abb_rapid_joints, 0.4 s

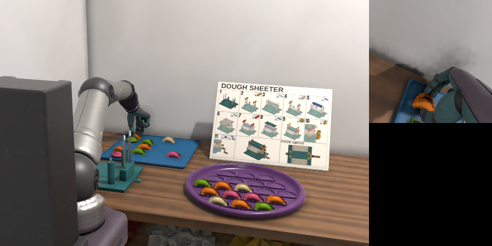R joints -14 69 -13 31 -3 46 26, 837 119 23, 0 0 -100, 98 -19 0, 28, tips 15 23 124, 24 67 125, 6 66 125, -10 40 65, -21 39 59. Torso joints 571. Base. Camera -701 -413 547, 94 20 -28, 22 -98 3
MoveAbsJ [-14.3,69.5,-13.4,30.8,-2.9,45.7,26.0], vmax, fine, tool0;
g_MoveTo 28.3;
Set_thumb [14.6,22.8,124.1];
Set_index [23.5,66.5,125.4];
Set_middle [6.3,65.6,124.5];
Set_ring [-10.1,40.4,65.0];
Set_little [-21.3,39.2,58.6];
Set_torso [571.1];
Set_base [0.0,0.0,0.0];

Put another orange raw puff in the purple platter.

MoveAbsJ [-13.9,64.2,-13.0,34.3,-2.8,47.1,24.3], vmax, fine, tool0;
g_MoveTo 12.5;
Set_thumb [14.9,27.6,123.3];
Set_index [23.1,63.1,124.8];
Set_middle [6.3,65.2,124.4];
Set_ring [-10.1,41.3,60.8];
Set_little [-21.4,40.1,54.7];
Set_base [-0.1,-0.2,0.0];
